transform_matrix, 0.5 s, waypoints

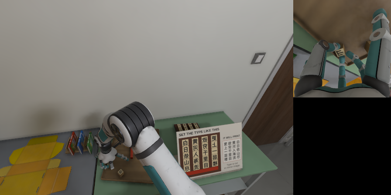R 522 300 36, 0 0 -100, -96 30 0, 26, tips 0 -22 146, 102 -33 138, 11 16 146, -12 17 147, -102 -33 138. Base. Camera 29 171 876, 80 -16 -58, -20 -98 0
matrix: -0.295 -0.955 0.003 0.522 -0.955 0.295 0.000 0.300 0.000 -0.003 -1.000 0.036; gripper: 0.026; thumb: 0.000 -0.022 0.146; index: 0.102 -0.033 0.138; middle: 0.011 0.016 0.146; ring: -0.012 0.017 0.147; little: -0.102 -0.033 0.138
base: 0.000 0.000 0.000

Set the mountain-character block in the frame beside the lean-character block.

matrix: -0.428 -0.904 0.005 0.526 -0.904 0.428 -0.001 0.303 -0.002 -0.005 -1.000 0.099; gripper: 0.038; thumb: 0.000 -0.027 0.146; index: 0.111 -0.036 0.131; middle: 0.016 0.022 0.146; ring: -0.016 0.022 0.146; little: -0.111 -0.036 0.131
